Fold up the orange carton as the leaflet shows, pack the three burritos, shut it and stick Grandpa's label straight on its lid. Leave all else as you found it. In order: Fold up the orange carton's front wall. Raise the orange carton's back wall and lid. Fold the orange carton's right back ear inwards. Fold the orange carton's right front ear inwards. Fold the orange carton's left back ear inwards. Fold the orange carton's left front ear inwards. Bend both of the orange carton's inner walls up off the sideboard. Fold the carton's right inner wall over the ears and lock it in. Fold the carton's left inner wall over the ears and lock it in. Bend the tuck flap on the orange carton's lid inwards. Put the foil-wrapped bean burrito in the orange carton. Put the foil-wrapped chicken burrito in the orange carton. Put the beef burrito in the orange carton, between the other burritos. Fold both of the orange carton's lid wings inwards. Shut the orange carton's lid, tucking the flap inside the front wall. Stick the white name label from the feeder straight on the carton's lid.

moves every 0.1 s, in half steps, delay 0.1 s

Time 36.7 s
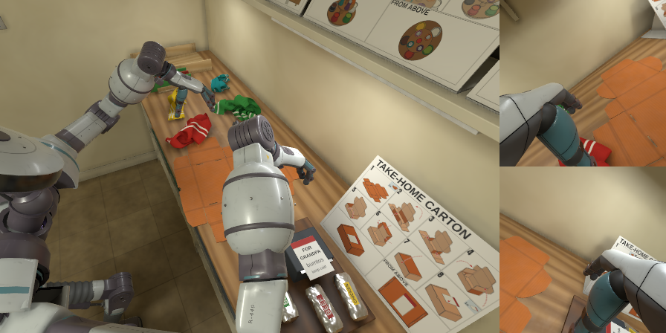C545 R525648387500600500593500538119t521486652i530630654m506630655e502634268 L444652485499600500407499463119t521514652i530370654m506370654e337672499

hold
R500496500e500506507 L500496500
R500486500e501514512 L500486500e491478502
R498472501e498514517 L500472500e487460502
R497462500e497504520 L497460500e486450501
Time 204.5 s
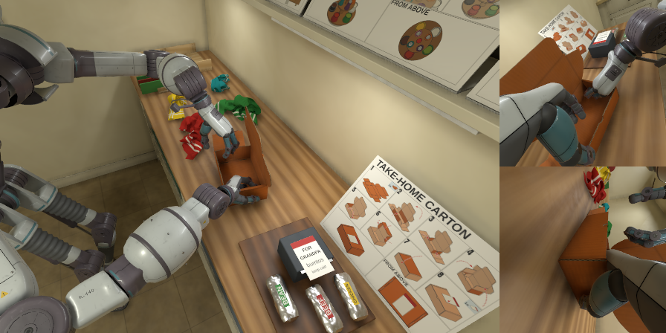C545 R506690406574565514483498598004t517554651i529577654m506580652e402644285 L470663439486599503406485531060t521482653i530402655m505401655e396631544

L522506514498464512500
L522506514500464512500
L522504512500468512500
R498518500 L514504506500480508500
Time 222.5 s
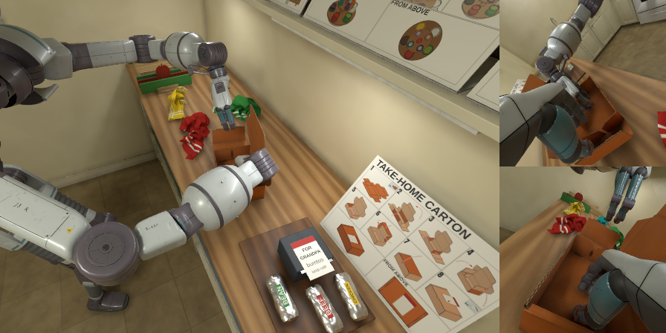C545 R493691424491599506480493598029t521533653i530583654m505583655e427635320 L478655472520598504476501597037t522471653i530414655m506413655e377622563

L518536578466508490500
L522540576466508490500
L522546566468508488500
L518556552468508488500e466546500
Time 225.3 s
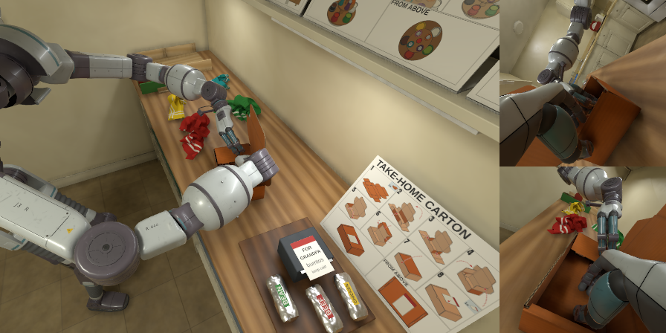C545 R493690424491599506480493598029t521533653i530583654m505583655e428635320 L489679460554581476495532595038t522471653i530413655m506413655e369642561

L506516490532480488500
L508514492532480486500t500498500m500502500
L510518494530482484500t500499500m500506500
L514520498526484480500
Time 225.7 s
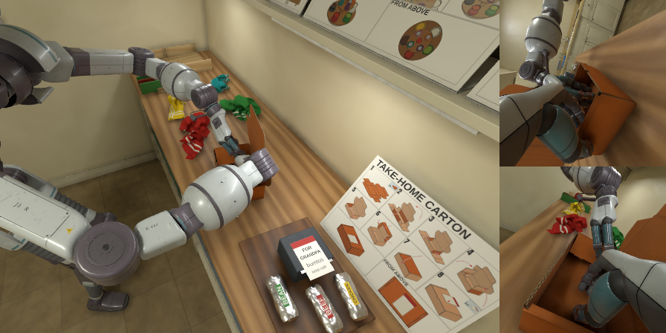C545 R493690424491599506480493598029t521534653i530583654m505583655e428635320 L489681459562578503482510598037t522471654i530413655m506413655e372637561

L518522506518488472500m500506500
Rt501490501 L518524512512494468500m500506500
L514520512508500476500m500506500
L510514508504500488500m500506500
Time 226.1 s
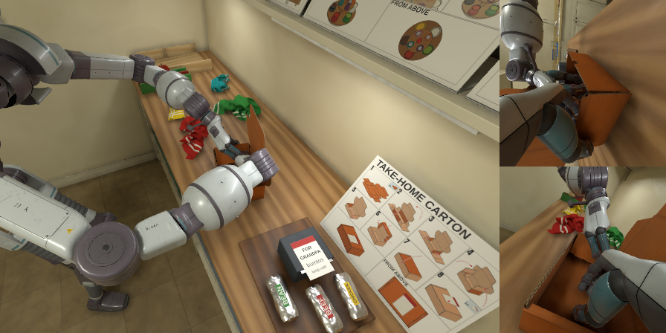C545 R493690424491599506480493598029t521534653i530583654m505583655e428635320 L492684460574565519475501597033t522470654i530413655m506421655e371644558

L508510506504500494500m500506500
L506510504502500496500i500501500m500506500
L506510506502500496500t500489498i500507499m500503498
L506512508502500496500t501479495i500513497m500506496
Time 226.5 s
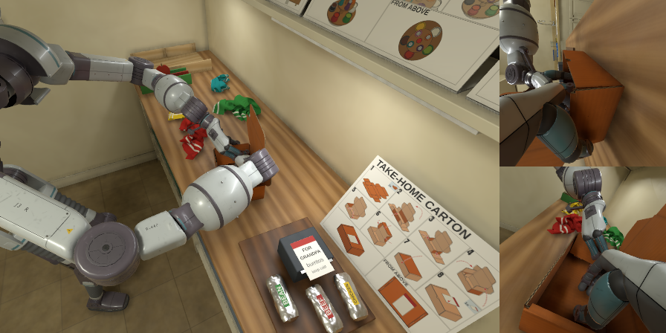C545 R493691424491599506480493598029t521533652i530583654m505583655e427635320 L492685461578559520475500597030t522470654i530412655m506426656e368647558

L508512510502500496500t502472491i500518495m500509494
L506510508502500496500
L506510506t503482495m501510497
Rt501490503 L506510504t503482494i499514496m501511496
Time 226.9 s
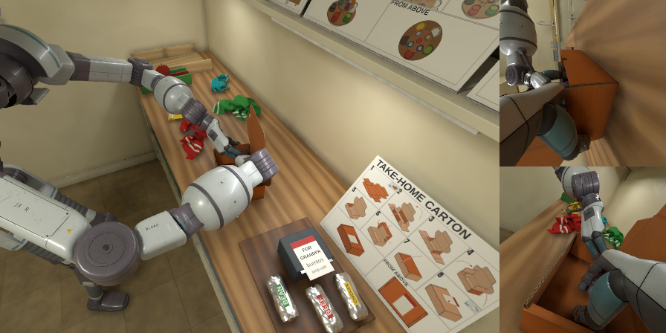C545 R493691424491599506480493598030t521533653i530583654m505583655e427635320 L493686462580556520476500597014t521458651i530419653m505427654e367648559

L506510506
L506512506t503481494i499514496m500513495
Rt502490502 L506512506
L506512506500498502500
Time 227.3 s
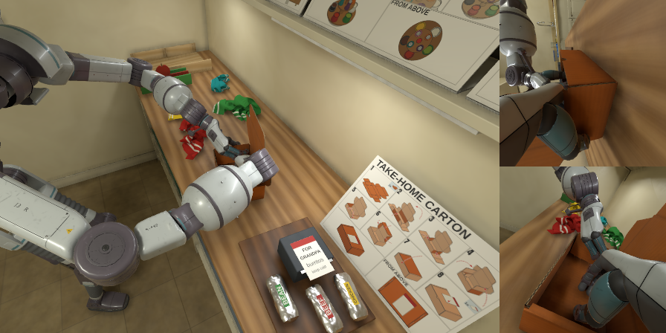C545 R493690424491599506480493598029t521534653i530583654m505583655e427635320 L492686462581555520476500597013t521458651i529420653m506428654e366648559

hold
Rt502489502
hold
L508516506
L508522506
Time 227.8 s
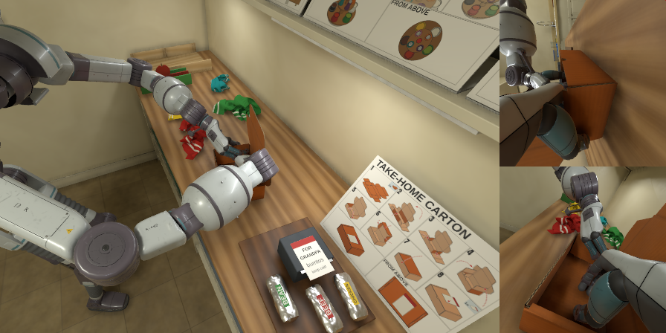C545 R493690424491599506480493598029t521534653i530583654m505583655e427635320 L492686462581555520476500597013t520457651i529421653m505428655e366649559

L508528506
Rt502489502 L508532506t506481493
L508536506
L508538504t506481494m502510496
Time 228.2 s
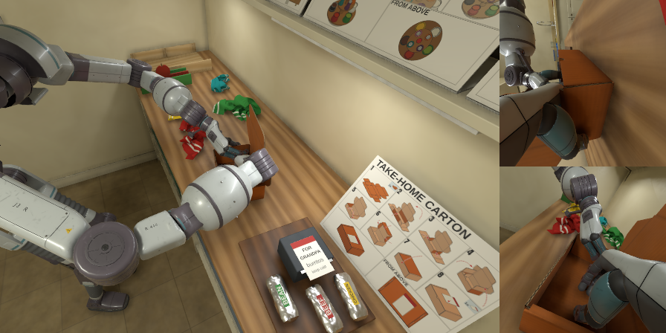C545 R493690424492599506480493598030t521533653i530583654m505583655e428635320 L492687462581555520476500597009t518456650i529425652m505429654e366650558

Rt503489502 L506540502
L506540502t506481494i500509498m502511496
L506542502
L508544502t507480493m501511496
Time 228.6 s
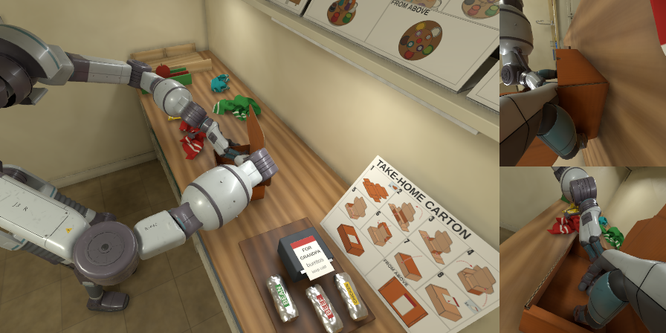C545 R493690424492599506480493598030t521533653i530583654m505583655e428635320 L492689463580556521475500597004t517455650i529430651m506431654e366651558

Rt504490502 L508546502
L508546502
hold
Rt505490502
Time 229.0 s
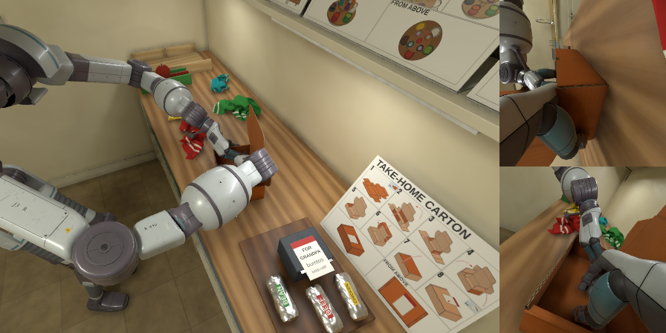C545 R493690424492599506480493598030t520533653i530583654m505583655e427635320 L492690463579558521474500597004t515455650i529431651m507431654e366650558

hold
hold
Rt506490502 L508532502502502496500t505489497i500503499m500505498
L506524502t500499500i500501500m500501500
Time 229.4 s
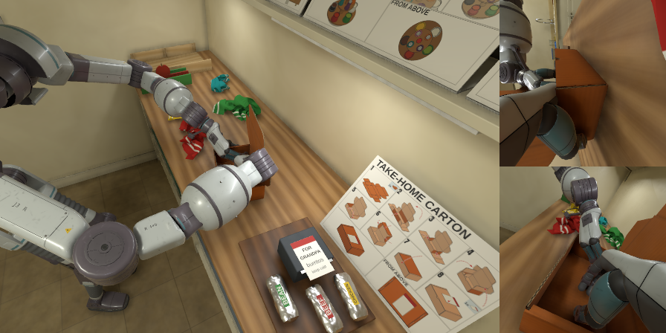C545 R493690424492599506480493598030t520533653i530583654m505583655e428635320 L492691463578558521474500597004t515456650i529431651m507431654e367650558

L506518502500500498500t500501500i500499500m500499500
L506510502500500500500
Rt505490502 L504500502t501500500i500499500m500499500
L502488502500500500500t501499500m500501500
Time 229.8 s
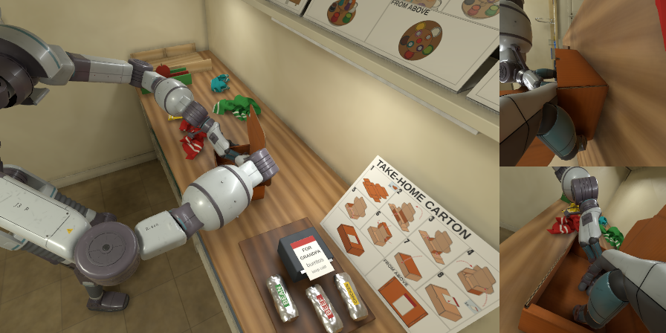C545 R494691424491599506480493598030t522533653i530583654m505583655e428635320 L492691463577560521474499597008t514458651i529430652m507429655e367649558

L490460498498500510500t500503500i500497500m500497500
R494542496506500500500t503490502 L478432494496502520500t502508501i500490501m500491499
R494542496508498488500 L474424492492502528500t504510502i501484502m500486499
R492542494508498476500 L476432494490502534500t505507501i501488502
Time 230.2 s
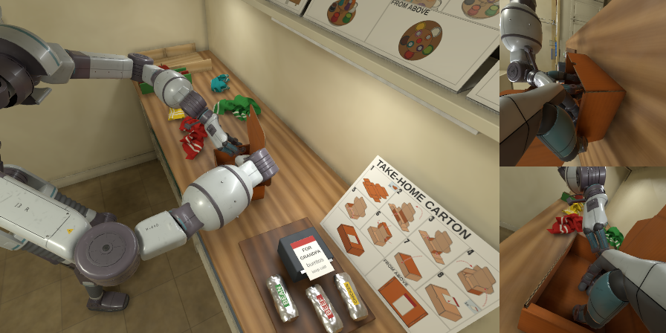C545 R494690424493600506480493598030t523533653i530583654m505583655e427635319 L488680462572567519475499597018t516462651i529423652m506424654e369643560

R492542494510496470500 L482438498490500538500t504504501m499494500
R494540494510496468500t500491502e466524448 L484442506492500540500i500500501m499499500
R496540492512496466500e466522448 L482446518490500542500t502501501i500502501
R498540494510494468500t498490501 L480448530490500542500m500501500
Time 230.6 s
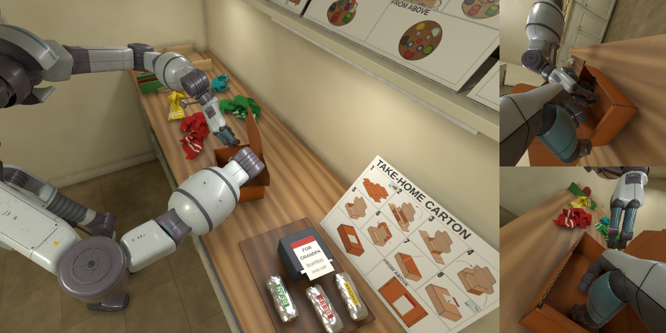C545 R493690424516598509476495597029t525533653i530583654m505583655e424635311 L482667462553584515475499597033t520468653i530414654m506415654e373632562

R502540494508496480500t497490501 L482450536490502540500
Rt496489502 L488452536492504538500
R510538498506498500500t495489502 L496456532498516532500
R510538498 L502462524504528524500
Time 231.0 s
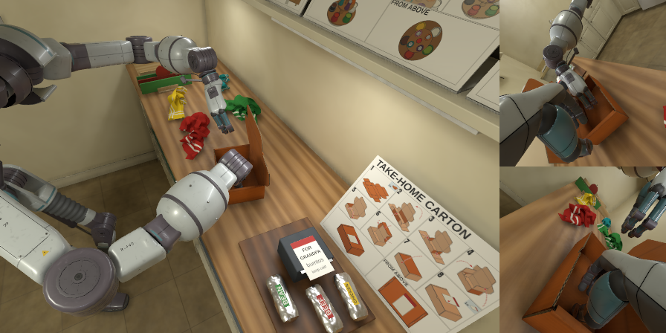C545 R492690424528595511474496596028t525534653i529583654m505583655e420636305 L476656469530595508477499597032t521468653i530416655m506416654e375624564

Rt494489502 L506466520508534520500
Rt493489502 L510464522508534518500
L512464520508534518500
Rt494489502 L516468520510534518500t500502500i500499500m500499500e554470466
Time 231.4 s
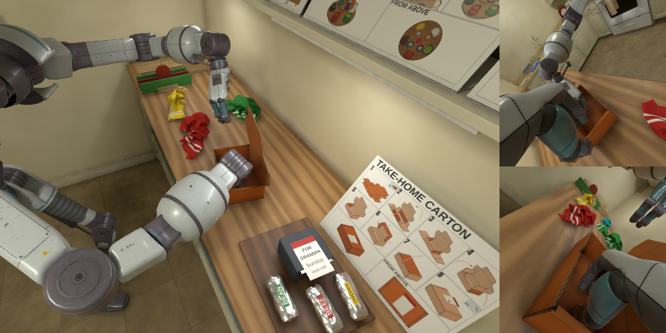C545 R492690424528595512474496596029t523533653i529583654m505583655e420636305 L475648474520598506501493600032t521468653i530416655m506416654e382619560

Ri501501501 L522472516510536518500i500498500m500498500e558470460
L526476512510536516500t500502500e558474456
Rt497491501 L524484506512534506500e548478462
Rt498492501 L522492504514534498500e536480470
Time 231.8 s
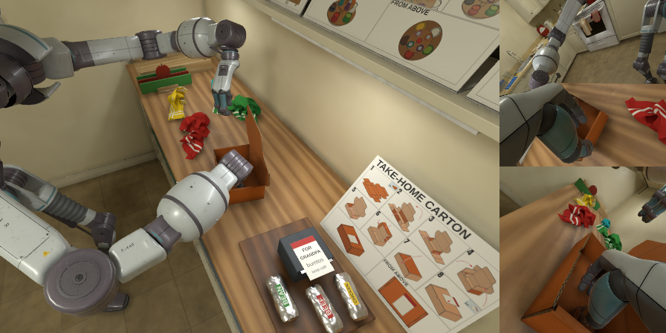C545 R492690424528595513473495596031t520531654i530582654m505583655e420637305 L478641477512599508527488596035t521470653i530414655m506414654e392614553

Ri500503501 L520496502516534492500
Rt499493501 L522498502516534490500
Rt500494501 L524500500516536490500
Rt501495501 L526500500514536490500
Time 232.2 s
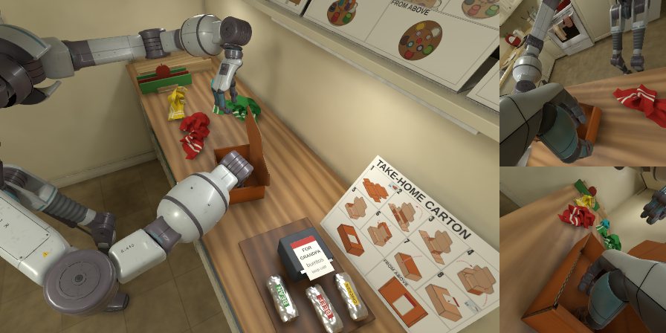C545 R492690424527595514473494596032t518530654i530582654m505583655e420637305 L481639478522597514549476584036t521470653i530414655m506414654e398611548

Rt502495501i500504501 L528500500514534490500
Rt503496501 L528502500516534490500
Rt504497501 L528504500516534490500
Rt505497501i500504501 L528504498514534490500e516482484
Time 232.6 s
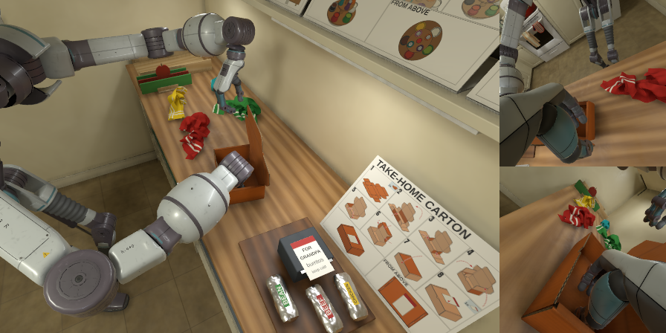C545 R492690424527595514473494596032t518530654i530582654m505583655e420637305 L486638478533593517566464566036t521470653i530414655m506414654e403608544

L530502500514534490500e512472490
Rt506498501 L530504500514534490500e508460494
L528504500514534490500e508464494
Rt507498500 L526502500514530490500e506476494
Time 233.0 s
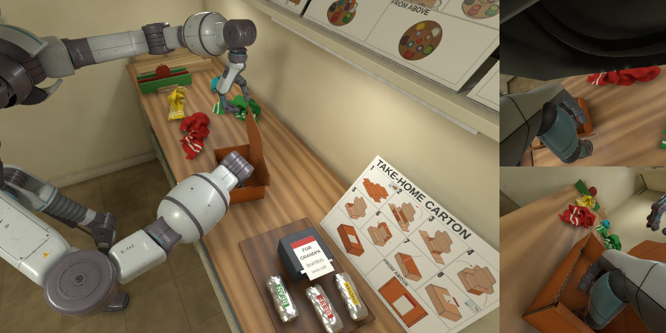C545 R493690424528595514473494596032t518531654i530583654m505583655e420637305 L491637478545588516576453544036t521470653i530414655m506414654e405603541

Rt507498500 L518506500508520494500
Rt507499500
Rt508500501i499503501 L508506502
hold
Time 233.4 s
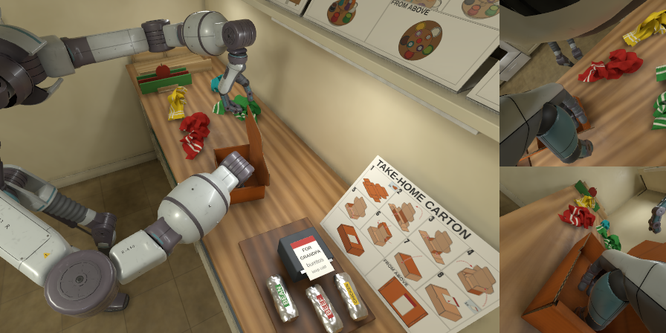C545 R493690424528595514472493596032t519530653i530583654m505583655e420637305 L493637478550585515579448532036t521470653i530414655m506414654e406600541

Rt509501501
hold
Ri500502501 L506506502
Rt509500501 L506506504
hold
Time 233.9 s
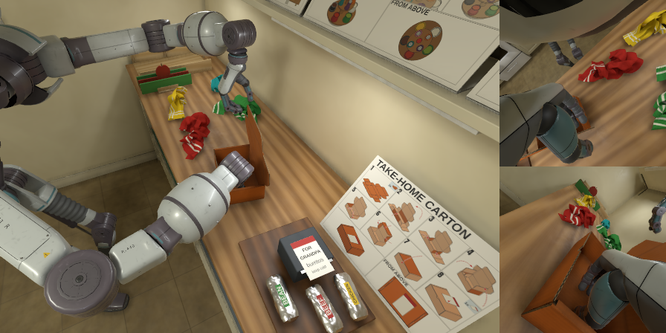C545 R493690424528595514473494596032t520532653i529584655m505583655e420637305 L494637478550585515579448533036t521470653i530414655m506414654e406600541

Rt509501501i501501501
hold
Rt510501500
Ri501501500 L512504484
L520504456
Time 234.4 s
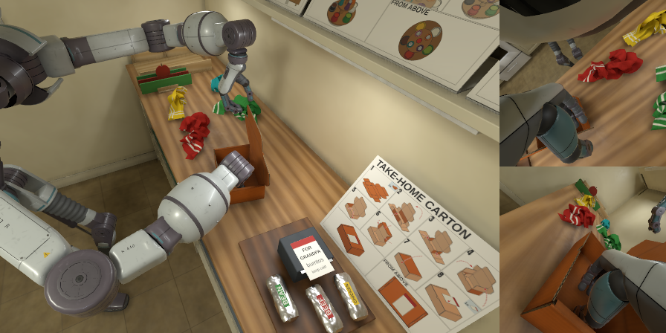C545 R493690424528595514473494596031t521532654i530584655m505583655e420637305 L494637478550585515579448533036t521470653i530414655m506414654e406600541

Ri501501500 L526504434
Rt510502500 L528504426498502500500
Rt509503500 L526504428498502498500t500496500i500505500m500503500e532498452
Ri500499500 L524508432500500496500t500494500i500506500m500505500e526494458
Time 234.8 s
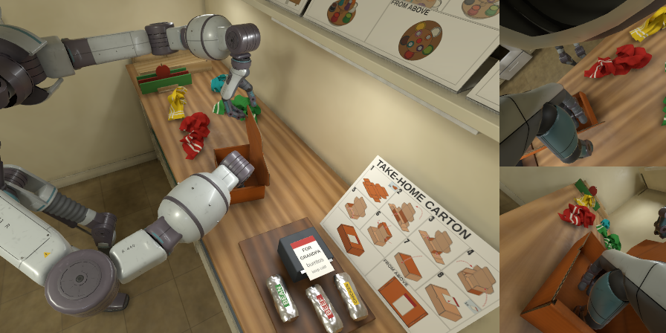C545 R493690424528595514473494596032t521532653i530585655m505583655e420637305 L497637466550586514579448532036t521470653i530414655m506414654e412600532

Rt509502500 L518516442502500486500i500506500
R500538498 L510528458506500474500t500496500m500505500
Rt510503500i500498500 L504528478508502466500t501494499i500506499m500502500
L502518492508502464500t500499500i500501500
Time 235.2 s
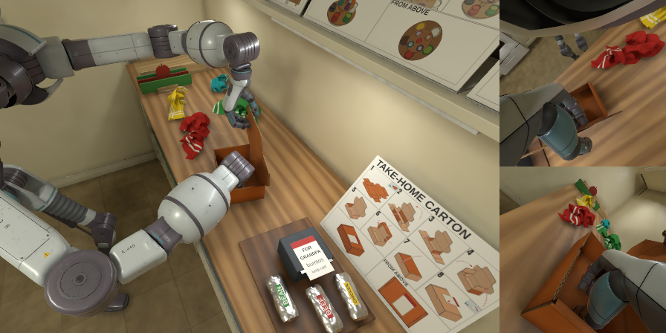C545 R493690424528595514473494596032t521532653i530585655m505583655e420637305 L500639454558580516574440531024t521464653i530420655m506419654e416600527

L502512500506500464500t500497499i500503499
Ri500497500 L504510500508500464500t500494498i500504498m500502499
L504510500508500462500t501492498m500503499
Rt510504500 L502512500508500462500t500496499i500502499
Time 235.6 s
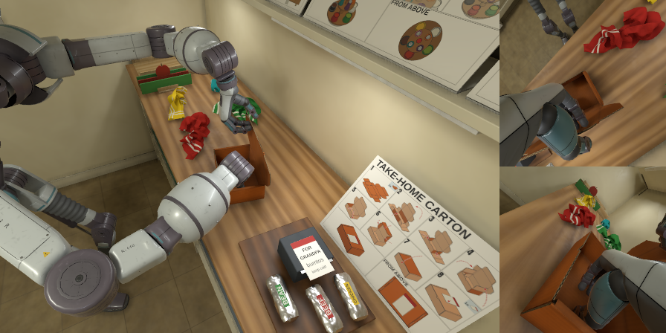C545 R493690424528595514472494596032t521532653i530584655m505583655e420637305 L500640453576561520556422526021t521463653i530424654m506418654e412602533

Ri500497500 L500510500508500462500i500500501m500503500e482506524
L500510498510500462500e484506520
L500510498510498460500e486510518
Rt510505500i500496499 L500510498508498460500t500497500i500502500m500505499
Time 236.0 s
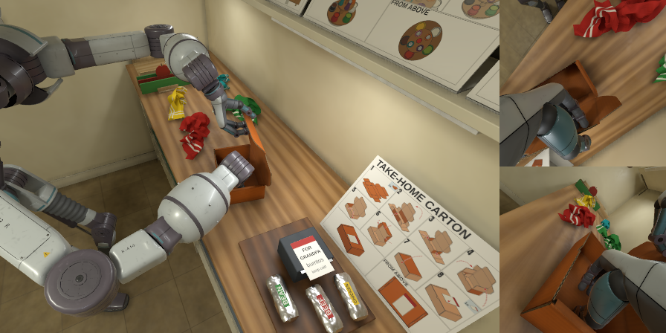C545 R493690424528595514472494596032t521532653i530584655m505583655e420637305 L500640453590538523534408520019t521460652i530425654m506417655e408604538

L502502500504500478500t500498500i500501500m500504499
L506486506498500508500t500503500i500495500m500501499
Rt511505500 L508478510492500528500t500509501i500490500m500496500
L508476510490500536500t500510501i500490500m500494500
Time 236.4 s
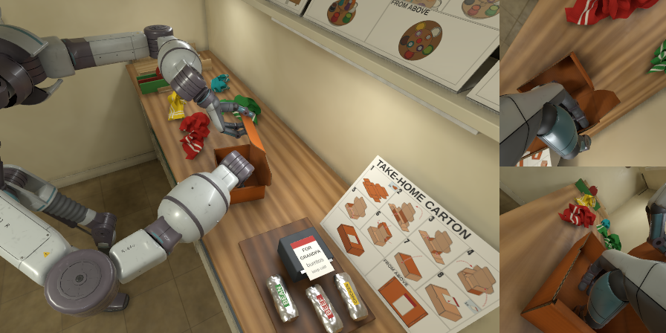C545 R493690424529595513473495596031t521532653i530584655m505583655e420637305 L499639453594525524521404517018t521460652i530424654m506419654e407605539

R500524498 L504480528492500538500t500504501i500496500m500501500
R500500498 L496482558492500538500t500503500i500498500m500501499
R500468500i500496500 L487484588492498536500t500501500m500501500
R498432502i501500500e506470492 L479484604492498534500
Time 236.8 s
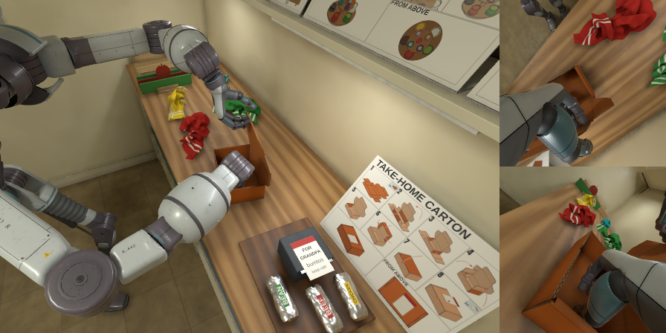C545 R494690423528595513473495596026t524535653i530581654m505583655e420636305 L498635459584549521545414523033t521469653i530416654m506415654e406600541

R498402502t495498500i500502500e510454490 L473486604492500526500
R498392498t491497500i500503500e512450492 L473494594
R498408478500504502500t491495500i500504500m500502500e502458480 L482504568
R502432444500510504500t495493500i500506500m500505500e484466456 L494504532
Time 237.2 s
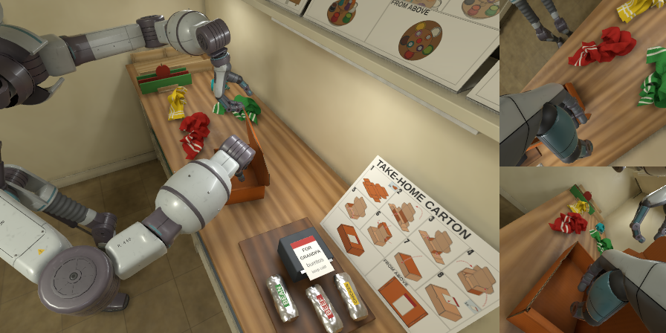C545 R493672424528595514473494596027t527535653i530582654m505583655e422629303 L493633480575564519558424528034t521470653i530415654m506415654e396599551

R503464410502516506500t498490500i500509500m500508500e466478436
R503484392502520506500t499489500i500510500m500510500e454484426
R499496388502520506500t499488500i500511500m500511500e446490424
R497500390500520506500t500488500i500511500m500511500e444492428
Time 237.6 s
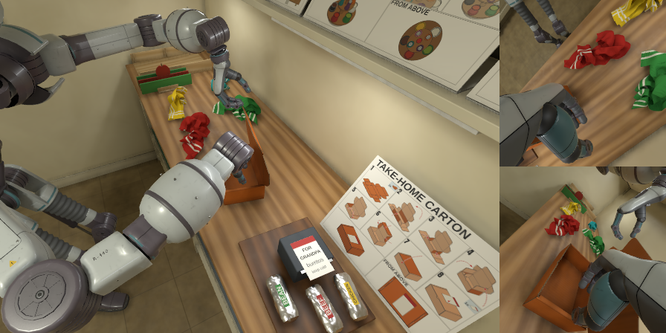C545 R494662408526596511483493598045t522525653i530591654m505591655e416623291 L492633483574564519559424528034t521470653i530415654m506415654e394599553

R499500390500520506500t500490500i500510500m501510500e444490432
R501500390500520506500e444486436
R501500388500520506500m500503500e442486440
R501498388500520506500e442486444
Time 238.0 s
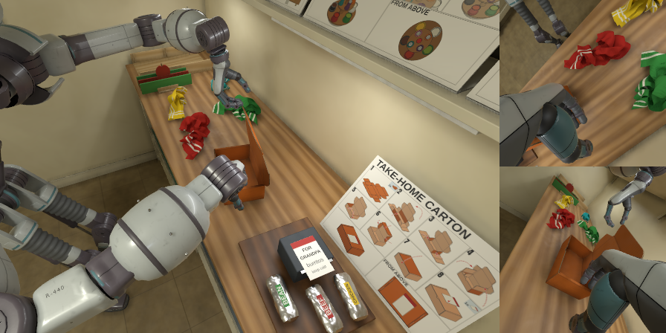C545 R493662384524597508498492600070t521513654i530603654m506603655e404621276 L492633484574564519559424528034t521470653i530415654m506415654e394599554

R499498412500516504500e456488458
R498500456
hold
hold
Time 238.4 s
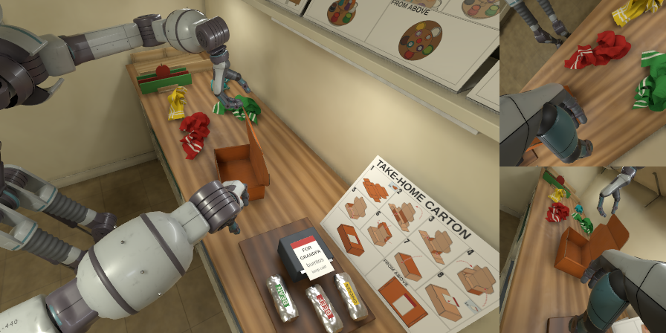C545 R493661366522597506509491599072t521512653i530604654m506604655e395618267 L492633483574564519559424528034t521470653i530415654m506415654e394599553

hold
hold
L498500498
L496498498
